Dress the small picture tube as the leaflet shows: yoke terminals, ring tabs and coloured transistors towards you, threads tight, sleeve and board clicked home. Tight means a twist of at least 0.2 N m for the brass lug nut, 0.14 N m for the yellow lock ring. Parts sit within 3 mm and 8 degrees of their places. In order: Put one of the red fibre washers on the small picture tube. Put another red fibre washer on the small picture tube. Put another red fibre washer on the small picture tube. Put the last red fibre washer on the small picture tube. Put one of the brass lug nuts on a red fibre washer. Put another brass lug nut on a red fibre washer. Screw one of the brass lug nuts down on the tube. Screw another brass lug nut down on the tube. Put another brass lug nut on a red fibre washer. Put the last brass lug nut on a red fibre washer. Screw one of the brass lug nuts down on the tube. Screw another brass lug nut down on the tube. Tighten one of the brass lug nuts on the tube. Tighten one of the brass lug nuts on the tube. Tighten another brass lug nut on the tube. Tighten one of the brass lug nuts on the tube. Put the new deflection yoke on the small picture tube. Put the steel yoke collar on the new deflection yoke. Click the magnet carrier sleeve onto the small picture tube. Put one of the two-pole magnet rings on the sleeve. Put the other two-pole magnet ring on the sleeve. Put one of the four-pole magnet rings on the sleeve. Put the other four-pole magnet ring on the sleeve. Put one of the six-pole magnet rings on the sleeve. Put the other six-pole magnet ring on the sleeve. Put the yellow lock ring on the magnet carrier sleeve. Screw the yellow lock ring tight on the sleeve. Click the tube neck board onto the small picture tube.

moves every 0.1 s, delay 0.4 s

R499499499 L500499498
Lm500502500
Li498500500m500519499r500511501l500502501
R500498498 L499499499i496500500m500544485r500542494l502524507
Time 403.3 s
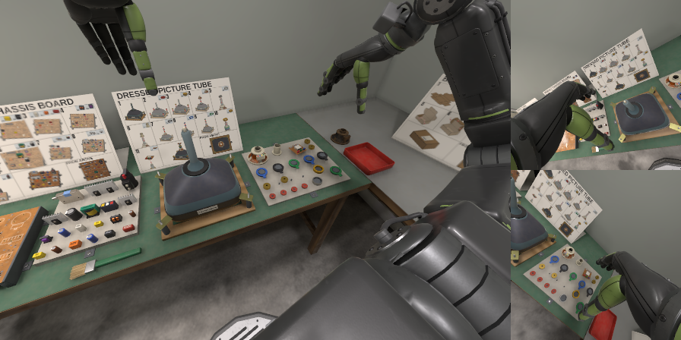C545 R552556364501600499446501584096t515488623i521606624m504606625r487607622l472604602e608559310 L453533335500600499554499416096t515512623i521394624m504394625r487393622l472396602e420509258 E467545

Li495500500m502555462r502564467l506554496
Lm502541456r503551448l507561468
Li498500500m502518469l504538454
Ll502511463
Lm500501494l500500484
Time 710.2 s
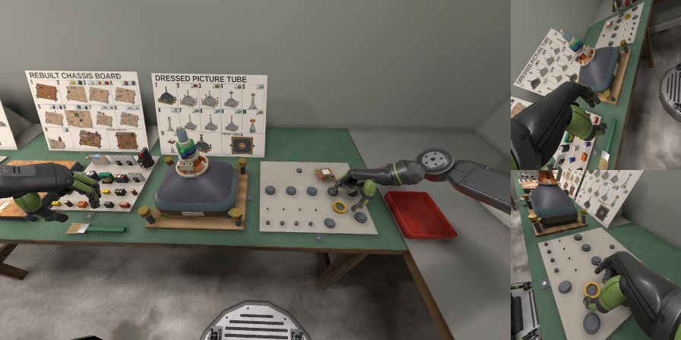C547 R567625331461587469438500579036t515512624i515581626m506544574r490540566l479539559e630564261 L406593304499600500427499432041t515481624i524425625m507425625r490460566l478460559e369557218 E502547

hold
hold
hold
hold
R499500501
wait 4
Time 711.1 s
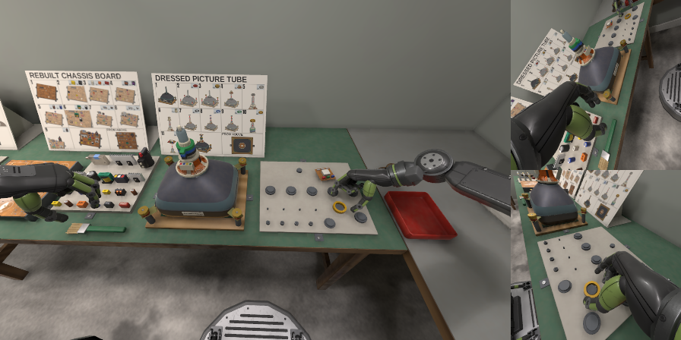C547 R567625331461587469438500579036t515512624i515581626m506544574r490540566l479539559e630564261 L406593304499600500427499432041t515481624i524425625m507425625r490460566l478460559e369557218 E502547

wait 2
R501507500
R501513501
R501514501
R501511500
R500507500
R500503500t500505500i500495500
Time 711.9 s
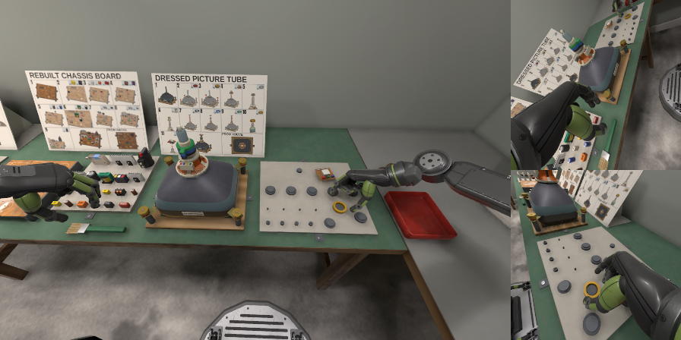C547 R567627331461587469438500579036t515512624i515581626m506544574r490540566l479539559e629565262 L406593304499600500427499432041t515481624i524425625m507425625r490460566l478460559e369557218 E502547

R500502500
Rt500505500i500495499
Rt500504500i500494500
Rt500504500i500495500
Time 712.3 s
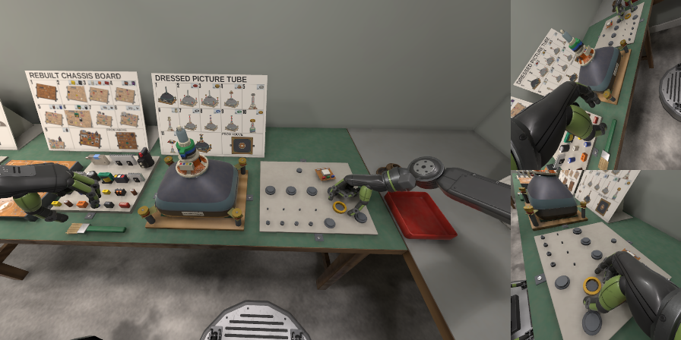C547 R567632331461587469438500578036t515512624i515581626m506544574r490540566l479539559e629566263 L406593304499600500427499432041t515481624i524425625m507425625r490460566l478460559e369557218 E502547

Ri500496500
Rt499504500i500494500
Rt499504500
Rt499500500i500499500
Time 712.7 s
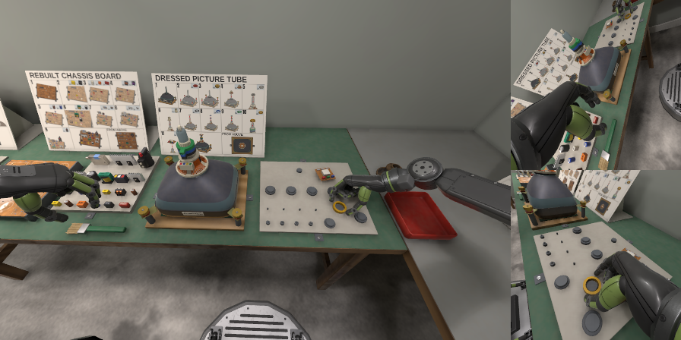C547 R567632331461587469438500579028t515517624i515575625m506544574r490540566l479539559e629567263 L406593304499600500427499432041t515481624i524425625m507425625r490460566l478460559e369557218 E502547

Rt500506499i501494498m500500499r500500499l500500499
Rt501513498i502488497m500500497r500500497l500500497
R501499500t501514497i502487497l501500497
R500492500t500508499i500494499m500500497r500500497
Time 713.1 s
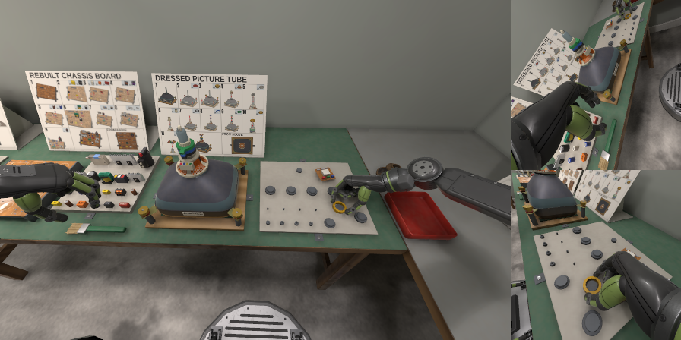C547 R567632331461587469438500579023t515519624i515571626m506544574r490540566l479539559e629567263 L406593304499600500427499432041t515481624i524425625m507425625r490460566l478460559e369557218 E502547

R500482500t500505499i500496499m500500497r500500497l501501498
R498472500t500504499m500500497l500500498e502489498
R494464500m500500497r500500497l500500498e502486498
R484459501500498501500i500496499r500501498l500501498e500487503
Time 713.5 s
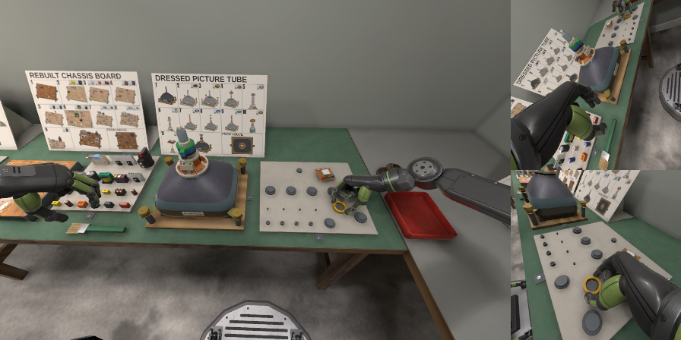C547 R567632331461587469438500579021t516521624i516569625m506544571r490540563l479539557e629567263 L406593304499600500427499432041t515481624i524425625m507425625r490460566l478460559e369557218 E502547

R474458503500496501500l500501499
R463462504499495500500t500504500
R456467505499494500500r500501500
R454470506500494500500
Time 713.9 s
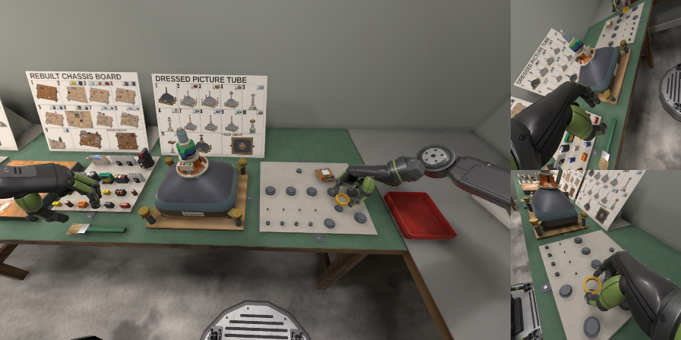C547 R565619331461587469438500578022t516520624i515570625m506544568r490540560l479540554e630563261 L406593304499600500427499432041t515481624i524425625m507425625r490460566l478460559e369557218 E502547

R454470505500494500500l500500501e483488532
R454471505500494500500e479486532
R454471505500494500500e477485531
R454471505500494501500
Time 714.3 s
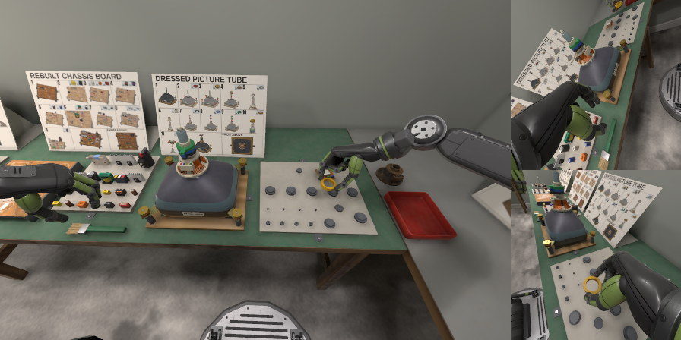C547 R549604333463586466432500573022t515520624i515570625m506544567r490541560l479540554e626559269 L406593304499600500427499432041t515481624i524425625m507425625r490460566l478460559e369557218 E502547

R454470505500494501500
R454469505500494500500
R455470505500495500500
R454470505501495501500e464483525
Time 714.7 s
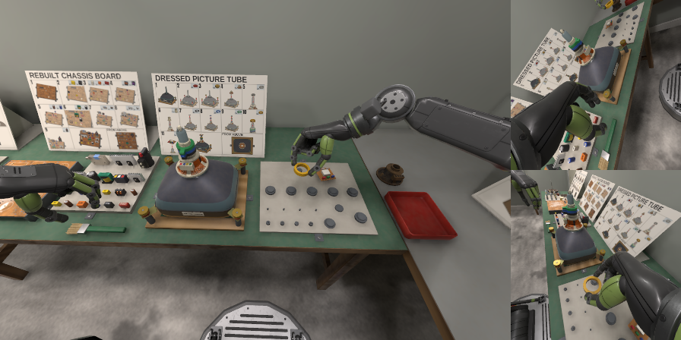C547 R529591335467587462425501567022t515520624i515570625m506544567r490541560l478541554e618553283 L406593304499600500427499432041t515481624i524425625m507425625r490460566l478460559e369557218 E502547

R454471504501494501500e460480523
R454471504500493500500
R454474504500493500500
R452477505501495501500
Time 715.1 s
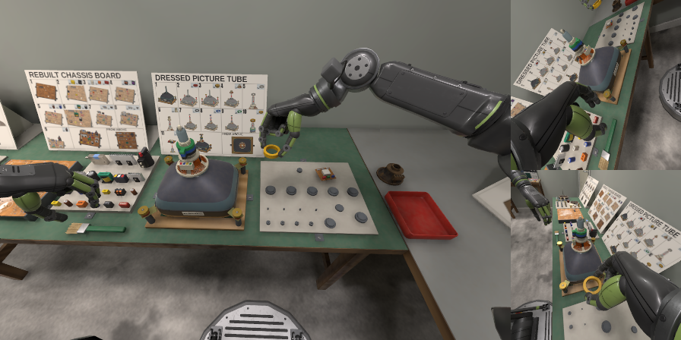C547 R508578338470586459420501560022t515520624i515570625m506544567r490541560l478541554e604547296 L406593304499600500427499432041t515481624i524425625m507425625r490460566l478460559e369557218 E502547

R450482505500497501500
R452487505e451491509
R456492504t501506499i501495500e455491505
R464496503501500500500t501507499i501494499m500500499r500500499l501500499
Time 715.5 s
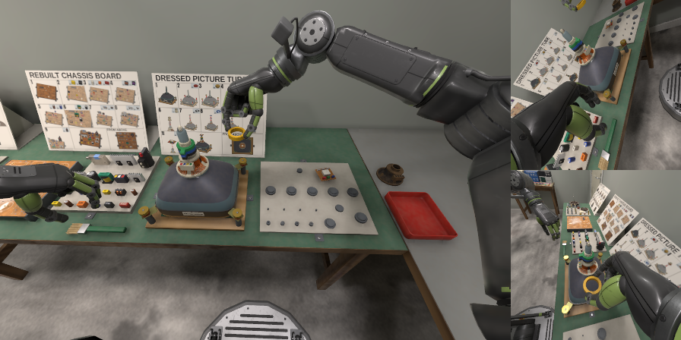C547 R488567340475587457414500551022t515520624i515570625m506544567r490541560l478541554e585540306 L406593304499600500427499432041t515481624i524425625m507425625r490460566l478460559e369557218 E502547

R472498502t501508499i501493499m500501498r500501498l500500498
R481499502t500506499i501494499l500501498
R488500501t500503499i500497499
R494500500m500500501r500500501l501500501
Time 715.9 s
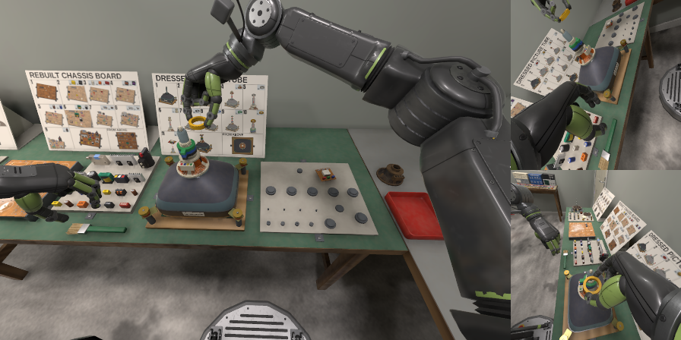C547 R467562343475586456413500549022t516520624i515570625m506544567r490541560l478541554e564536310 L406593304499600500427499432041t515481624i524425625m507425625r490460566l478460559e369557218 E502547

R497499499
Rt500504500m500499502r500499502
hold
R501499499
